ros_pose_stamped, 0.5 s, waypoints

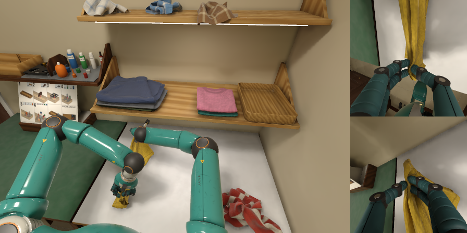R 684 123 921, 68 38 -63, 0 -86 -52, 0, tips 0 -11 146, 12 6 148, -12 7 147. L 346 97 889, 1 39 -92, 1 -92 -39, 0, tips 0 12 145, 12 -5 147, -12 -4 147. Base. Camera -28 -193 1601, 79 11 -60, 14 -99 -1
right_pose: {position: {x: 0.6836, y: 0.1232, z: 0.9211}, orientation: {x: -0.897, y: 0.100, z: -0.351, w: 0.250}}
right_gripper: {position: 0.0000}
right_thumb: {thumb_x: 0.0000, thumb_y: -0.0110, thumb_z: 0.1461}
right_index: {index_x: 0.0115, index_y: 0.0057, index_z: 0.1480}
right_middle: {middle_x: -0.0115, middle_y: 0.0067, middle_z: 0.1465}
left_pose: {position: {x: 0.3460, y: 0.0974, z: 0.8886}, orientation: {x: -0.980, y: -0.005, z: -0.006, w: 0.198}}
left_gripper: {position: 0.0000}
left_thumb: {thumb_x: 0.0000, thumb_y: 0.0124, thumb_z: 0.1445}
left_index: {index_x: 0.0115, index_y: -0.0047, index_z: 0.1470}
left_middle: {middle_x: -0.0115, middle_y: -0.0043, middle_z: 0.1466}
base: {forward: 0.0000, left: 0.0000, turn_left: 0.000}

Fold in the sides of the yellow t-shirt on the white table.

right_pose: {position: {x: 0.6817, y: 0.1266, z: 0.9379}, orientation: {x: -0.867, y: 0.127, z: -0.390, w: 0.282}}
right_thumb: {thumb_x: 0.0000, thumb_y: 0.0190, thumb_z: 0.1282}
right_index: {index_x: 0.0115, index_y: -0.0196, index_z: 0.1339}
right_middle: {middle_x: -0.0115, middle_y: -0.0148, middle_z: 0.1348}
left_pose: {position: {x: 0.3460, y: 0.1020, z: 0.8955}, orientation: {x: -0.978, y: -0.004, z: -0.003, w: 0.211}}
left_thumb: {thumb_x: 0.0000, thumb_y: -0.0140, thumb_z: 0.1299}
left_index: {index_x: 0.0115, index_y: 0.0179, index_z: 0.1348}
left_middle: {middle_x: -0.0115, middle_y: 0.0168, middle_z: 0.1346}
base: {forward: -0.0002, left: 0.0000, turn_left: 0.000}
